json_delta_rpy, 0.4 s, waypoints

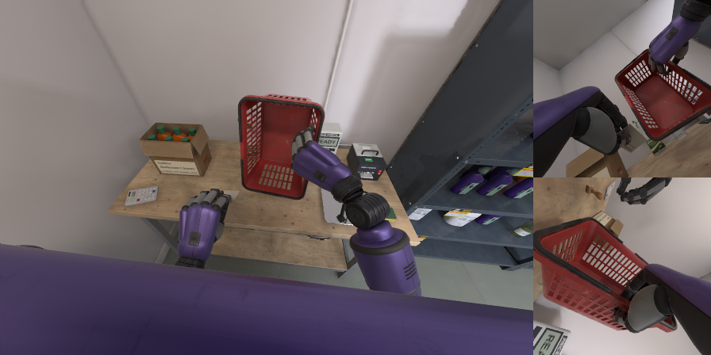R 718 -97 1234, 100 -5 -5, 5 98 19, 0, tips 26 67 217, 36 90 218, 7 93 219, -22 98 212, -48 100 191. L 515 225 1077, 91 -4 -42, -42 3 -91, 0, tips 27 -69 216, 36 -92 219, 7 -90 219, -22 -87 213, -48 -92 191. Camera 116 10 1671, 68 8 -73, 11 -99 0

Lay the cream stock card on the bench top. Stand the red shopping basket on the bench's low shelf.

{"right": {"position": {"x": -9.8, "y": -25.5, "z": 8.0}, "rotation": {"roll": 3.2, "pitch": 15.1, "yaw": 14.7}, "thumb": {"thumb_x": 0.0, "thumb_y": 26.0, "thumb_z": -9.1}, "index": {"index_x": -0.2, "index_y": -1.1, "index_z": -0.7}, "middle": {"middle_x": 0.6, "middle_y": -12.0, "middle_z": -6.0}, "ring": {"ring_x": 0.5, "ring_y": -6.1, "ring_z": -2.7}, "little": {"little_x": -0.4, "little_y": -3.6, "little_z": -0.8}}, "left": {"position": {"x": -5.8, "y": 145.5, "z": 13.2}, "rotation": {"roll": -0.6, "pitch": -0.5, "yaw": 9.1}, "thumb": {"thumb_x": 0.2, "thumb_y": -6.0, "thumb_z": -2.0}, "index": {"index_x": -0.1, "index_y": 4.5, "index_z": -1.6}, "middle": {"middle_x": -0.2, "middle_y": 1.8, "middle_z": -1.7}, "ring": {"ring_x": 0.2, "ring_y": 0.9, "ring_z": -0.4}, "little": {"little_x": 0.0, "little_y": -0.4, "little_z": 0.0}}}
